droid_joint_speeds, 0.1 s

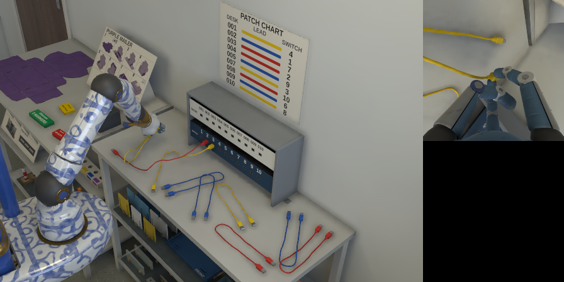R joints -15 41 22 106 -134 9 135, 576 348 67, 51 42 -75, 73 25 64, 17, tips 0 27 100, 11 3 143, -11 3 143. Torso joints 498. Base. Camera -156 -1238 1291, 43 68 -59, 85 -53 0

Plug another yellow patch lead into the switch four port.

[1.93, 0.43, 1.66, 0.52, -0.68, 0.08, 0.25, 0.98, 0.000, 0.000, 0.000, 0.000, 0.000, 0.000, 0.000, 0.000, 0.000, 0.000, 0.000, 0.000, 0.00]
